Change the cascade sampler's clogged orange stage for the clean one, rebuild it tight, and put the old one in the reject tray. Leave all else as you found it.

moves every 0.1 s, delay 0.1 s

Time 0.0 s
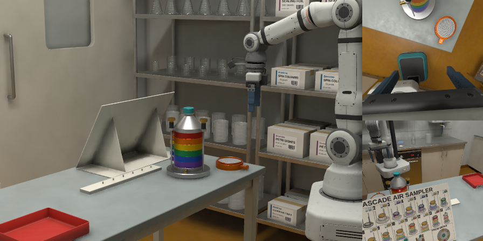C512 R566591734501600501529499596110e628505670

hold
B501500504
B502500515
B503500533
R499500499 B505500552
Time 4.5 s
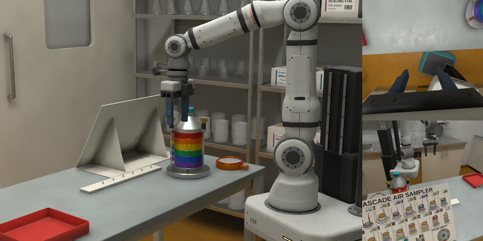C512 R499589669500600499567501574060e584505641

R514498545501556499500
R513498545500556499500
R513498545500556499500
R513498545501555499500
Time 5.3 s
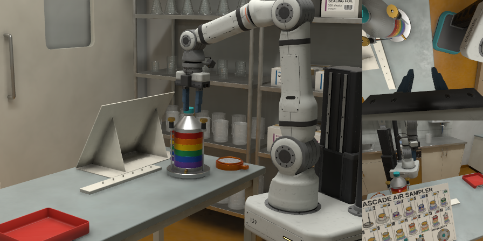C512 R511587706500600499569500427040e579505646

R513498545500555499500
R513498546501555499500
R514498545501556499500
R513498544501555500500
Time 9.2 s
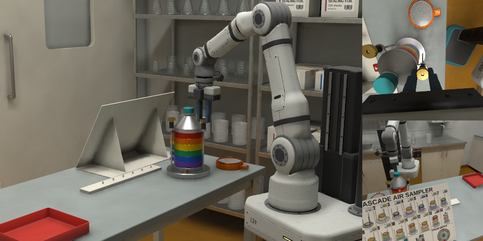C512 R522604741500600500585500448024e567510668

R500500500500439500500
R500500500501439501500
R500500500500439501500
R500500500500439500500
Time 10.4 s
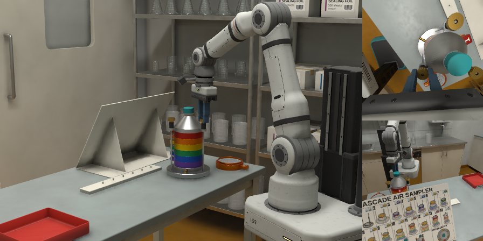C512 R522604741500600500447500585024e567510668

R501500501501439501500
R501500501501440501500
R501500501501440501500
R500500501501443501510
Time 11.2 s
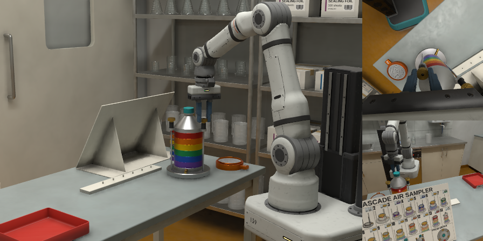C512 R522604741500600500405500468024e567510668

hold
hold
hold
hold
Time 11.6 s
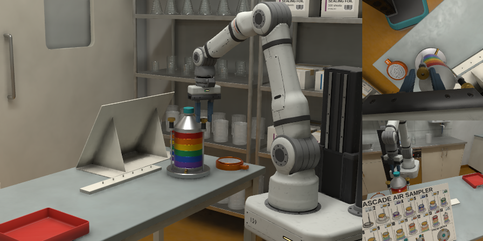C512 R522604741500600500405500469033e567510668

hold
R500499500499525500500
R500499500499550500500
R500500500500560500500
R500500500500561499500
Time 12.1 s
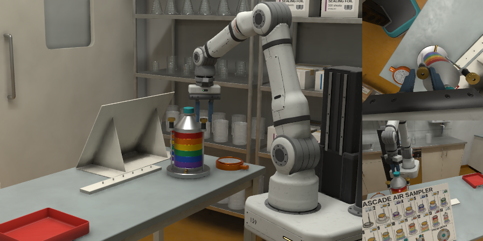C512 R522604741500600500400500504033e567510668

R500500499499561499500
R500500500499561500500
R500500500500561500500
R500500500500561500500
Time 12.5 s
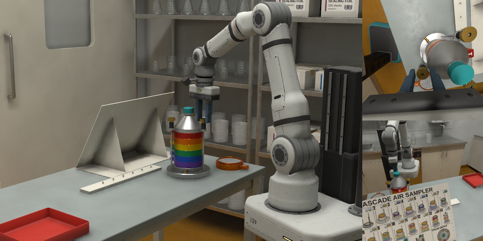C512 R522604741500600500440500580033e567510668

R500500500499561500500
R500500500499561500500
R500500500500561499500
R500500499500561499500
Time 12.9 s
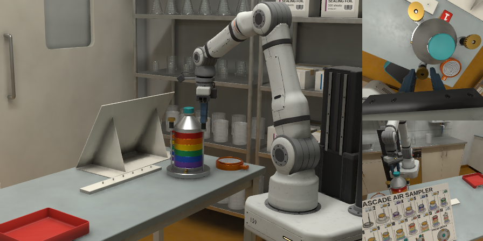C512 R522604741500600500525500597033e567510668

R500500499500561500500
R500500500499561501500
R500499500499561500500
R500499500500561500500
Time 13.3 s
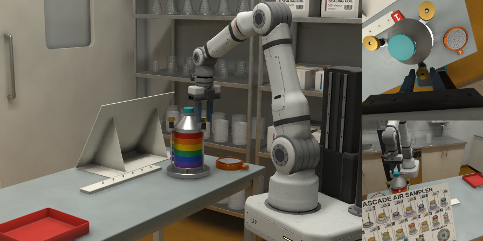C512 R522604741500600500591500540033e567510668

R499500500500560500500
R500500500500560500500
R500500500499561500500
R500500500499561500500
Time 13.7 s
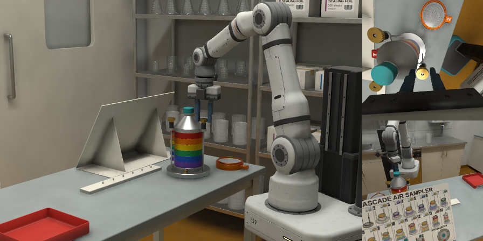C512 R522604741500600500589500454033e567510668

R500500500500561500500
R500500500500561500500
R500500499500561500500
R500500500500557500483
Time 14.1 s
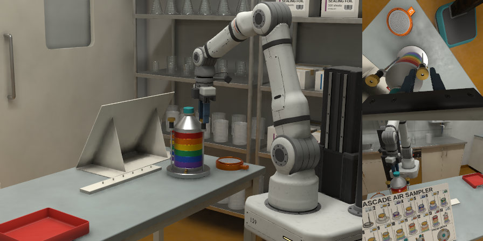C512 R522604741500600500520500402033e567510668

R500500500500536500500
hold
R500499500500502500500
hold
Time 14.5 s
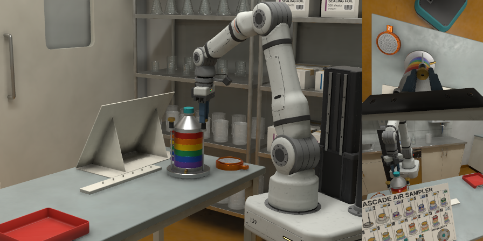C512 R522604741500600500466500406026e568510668

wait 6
R499498499
hold
hold
R499498499500475500500
R499498499500450500500
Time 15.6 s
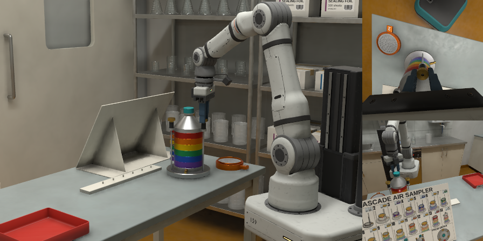C512 R522604741500600500469500405025e567510668

R499498499500440500500
R499498499500439500500
R499498499500438500500
R499498499500438501500
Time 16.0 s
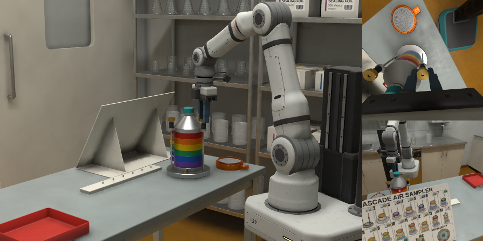C512 R522604741501600500553500415025e567510668

R499498499500438501500
R499498499500438500500
R500498499500438500500
R500498499500439501500
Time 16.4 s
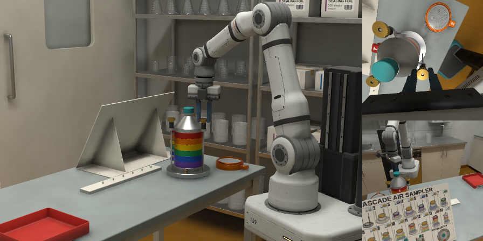C512 R522604741501600500599499488025e567510668

R500498499500439501500
R500498499500439500500
R500498499500439500500
R500498499500439500500
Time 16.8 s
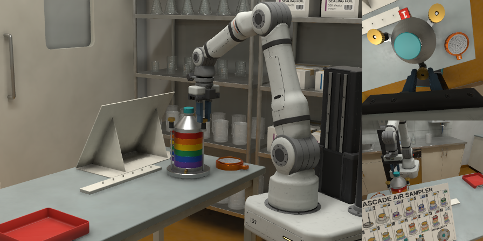C512 R522604741500600500571500570025e567510668

R500498499501439500500
R500498499501439500500
R500498499500439500500
R500498499500439500500
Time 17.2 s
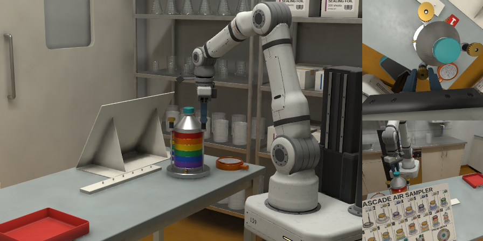C512 R521604741500600500489500599025e567510668

R500498499500439501500
R500498499500439501500
R500499500501439500500
R500499500501439500500
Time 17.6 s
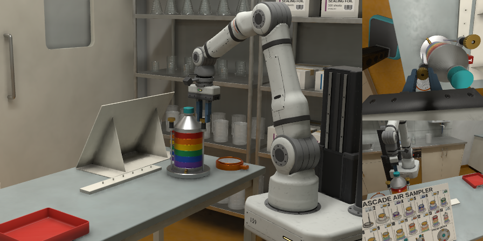C512 R522604741500600500416501554024e567510668

R500498500500439501500
R500498500500443501510
R500499500501464501509
R500499500500486501500
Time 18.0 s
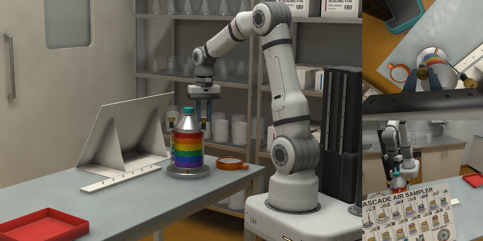C512 R522604741500600500404500474030e567510668

hold
hold
hold
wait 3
R500499500500525499500
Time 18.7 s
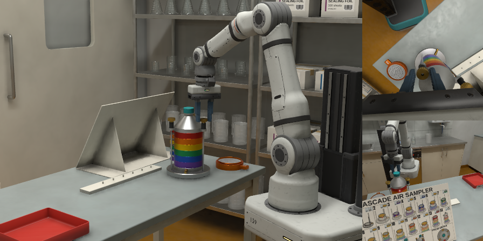C512 R522604741500600500405500469033e568510668

R500499500500550499500
R500500500500560500500
R500500499500561500500
R500500500500561500500
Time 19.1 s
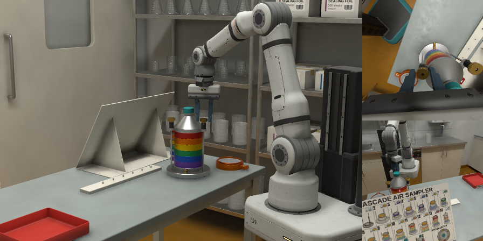C512 R522604741500600500403500525033e568510668

R499500500500561500500
R500500500499561500500
R500500500499561500500
R500500500499561500500
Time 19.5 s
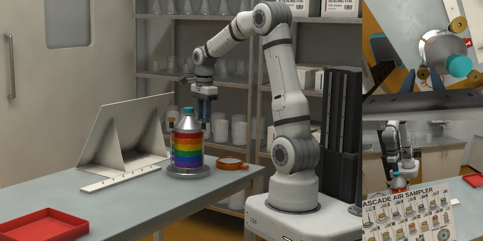C512 R522604741500600500460500591033e568510667

R500499500500561500500
R500499500500561499500
R500500500499560499500
R499500500499561500500
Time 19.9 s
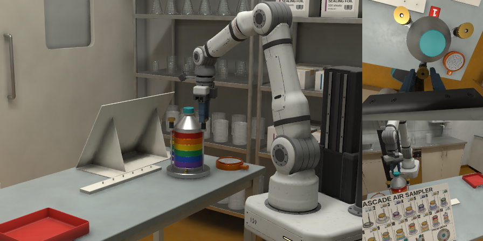C512 R522604741500600500546500589033e568510667

R500500500500561500500
R500500500500561500500
R500500500500561500500
R500500500500561500500
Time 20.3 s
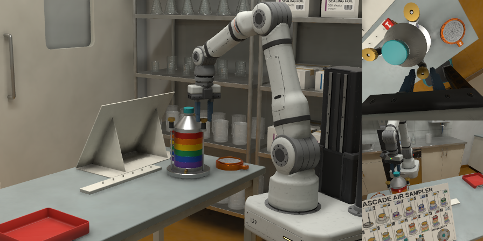C512 R522604741500600500598500519033e567510668

R500500500500561500500
R500500500499561500500
R500500500499561500500
R500499500500561500500
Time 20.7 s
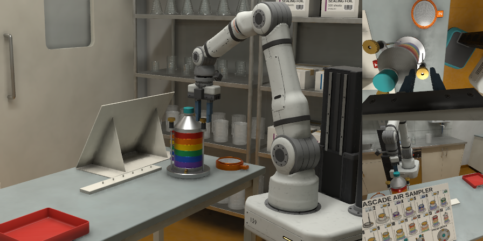C512 R522604741500600500576500435033e567510668

R500499500500560500500
R500500500500560500500
R500500500500557500483
R500500499500537500500
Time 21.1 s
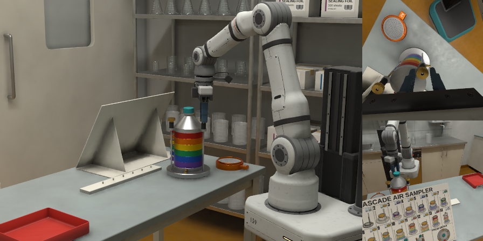C512 R522604741500600500498500400033e567510668

hold
R500500500
hold
hold
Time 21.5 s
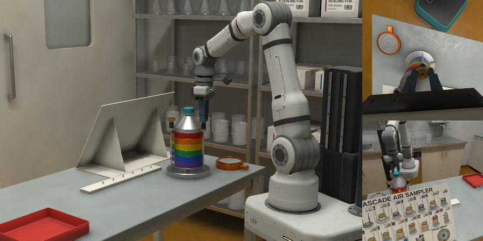C512 R522604741500600500466500406026e568510667

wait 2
R499500499500475500500
R499500499500450500500
R499500499500440500500
R499500499500439500500
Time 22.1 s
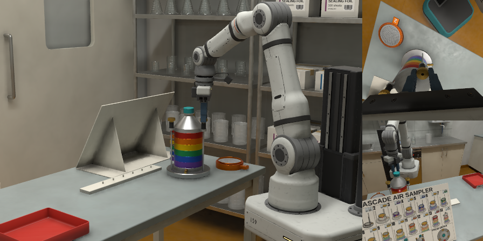C512 R522604741500600500500500400026e567510668

R499500499500438500500
R499500499500438500500
R500500499500438500500
R500500499500438501500
